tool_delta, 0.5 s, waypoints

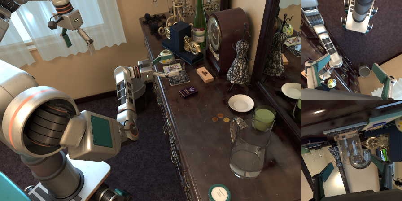R 13 740 991, 98 2 18, -18 0 98, 132. L -387 537 899, 0 100 0, -82 0 57, 144. Camera 1705, -10 70 71, 99 15 0

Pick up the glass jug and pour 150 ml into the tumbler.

R467415511498529515500 L500500500
